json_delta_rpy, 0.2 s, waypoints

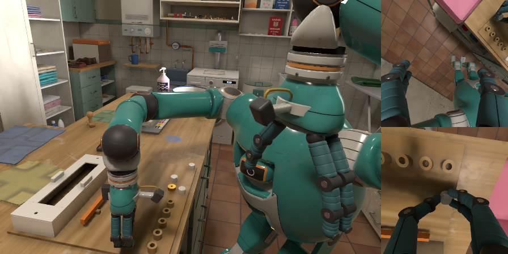R 532 36 39, -1 0 -100, 47 88 -1, 11, tips 0 -14 145, 12 14 146, -12 15 146. L 370 295 292, 0 0 -100, 0 -100 0, 126, tips 0 75 145, 12 -74 147, -12 -74 147. Base. Camera 626 487 485, -44 -82 -36, -89 46 5

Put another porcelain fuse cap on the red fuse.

{"right": {"position": {"x": -0.6, "y": -2.1, "z": 52.0}, "rotation": {"roll": 0.1, "pitch": -0.5, "yaw": -1.5}, "grip": 0.00, "thumb": {"thumb_x": 0.0, "thumb_y": 14.8, "thumb_z": -6.5}, "index": {"index_x": 0.0, "index_y": -10.6, "index_z": -4.7}, "middle": {"middle_x": 0.0, "middle_y": -11.7, "middle_z": -4.1}}, "left": {"position": {"x": -0.3, "y": 0.1, "z": 0.3}}, "base": {"forward": -0.1, "left": 0.0, "turn_left": 0.0}}
